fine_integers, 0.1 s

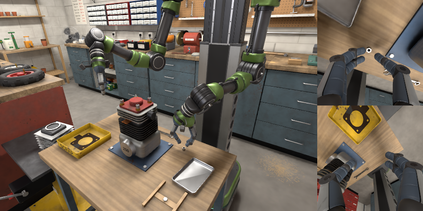R 535 -334 245, 0 0 -100, -59 -81 0, 70, tips 0 -45 145, 12 43 147, -12 43 146. L 450 69 49, 0 0 -100, 35 -94 0, 20, tips 0 19 145, 12 -19 146, -12 -19 146. Base. Camera 1027 395 549, -70 -56 -44, -61 79 -4
53483,-33424,24453,-29845,9788,-23,7024,0,-4468,14533,1151,4278,14684,-1152,4256,14645,44961,6888,4877,-30889,-5579,16,2036,0,1851,14455,1152,-1856,14591,-1151,-1935,14616,0,0,0

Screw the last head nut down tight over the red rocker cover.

53459,-33421,24474,-29840,9786,-22,7045,0,-4477,14532,1151,4313,14686,-1152,4291,14647,45134,6868,3023,-30857,-5712,29,2045,0,2051,14555,1152,-1856,14691,-1152,-1935,14717,-12,-2,1
